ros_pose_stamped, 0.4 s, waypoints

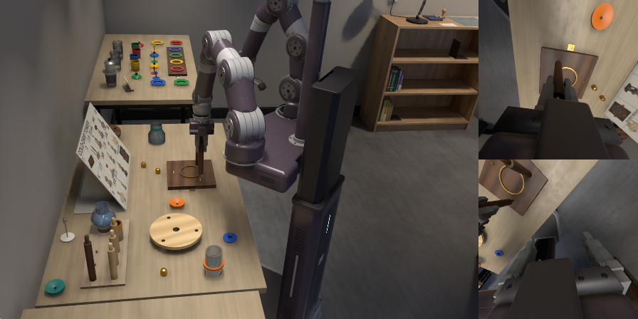R 289 -212 292, 0 0 -100, 5 -100 0, 94. L 366 -26 175, -1 2 -100, 79 61 1, 21. Base. Camera -521 1299 1103, 40 -75 -52, -86 -50 6
right_pose: {position: {x: 0.2893, y: -0.2120, z: 0.2918}, orientation: {x: 1.000, y: 0.026, z: -0.001, w: 0.000}}
right_gripper: {position: 0.0940}
left_pose: {position: {x: 0.3659, y: -0.0263, z: 0.1748}, orientation: {x: -0.442, y: -0.897, z: -0.007, w: 0.006}}
left_gripper: {position: 0.0208}
base: {forward: 0.0000, left: 0.0000, turn_left: 0.000}

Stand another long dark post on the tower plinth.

right_pose: {position: {x: 0.2893, y: -0.2116, z: 0.2918}, orientation: {x: 1.000, y: 0.025, z: -0.001, w: 0.000}}
left_pose: {position: {x: 0.3657, y: -0.0281, z: 0.1747}, orientation: {x: -0.442, y: -0.897, z: -0.004, w: 0.005}}
left_gripper: {position: 0.0117}
